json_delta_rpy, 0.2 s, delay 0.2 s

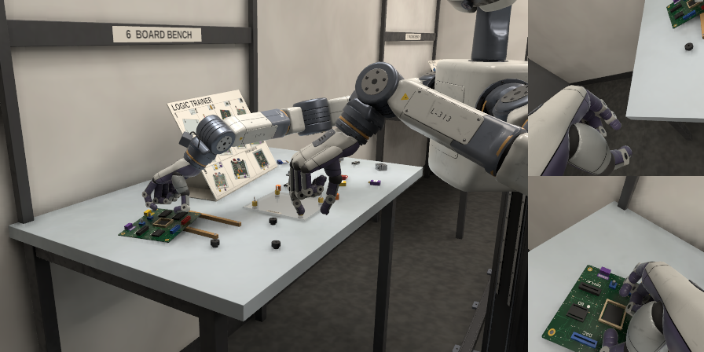R 777 -6 39, 11 30 -95, 92 -39 -2, 29, tips 16 16 107, 16 77 107, 6 44 74, -10 40 66, -21 39 60. L 469 311 161, 0 0 -100, -100 0 0, 13, tips 15 -27 124, 15 -67 126, 7 -43 74, -10 -41 66, -22 -39 59. Base. Camera 573 1092 433, -3 -96 -27, -100 3 0

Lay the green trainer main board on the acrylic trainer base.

{"right": {"position": {"x": 2.4, "y": -0.7, "z": -3.2}}, "left": {"grip": 0.13}}
